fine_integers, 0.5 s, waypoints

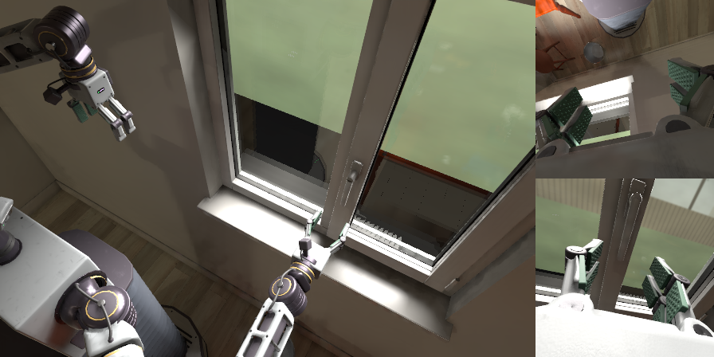R 521 -594 1339, 100 -3 -1, -3 -100 -3, 70. L 348 -55 1586, 0 0 -100, 0 100 0, 112. Camera 18 -690 2152, 54 31 -78, 51 -86 0
52077,-59436,133941,-22326,667,-22033,6986,34803,-5512,158629,-1,-31397,-29,11200

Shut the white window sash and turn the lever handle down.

51815,-59274,134188,-22326,686,-22036,6984,34828,-5464,158621,-6,-31390,-7,11200
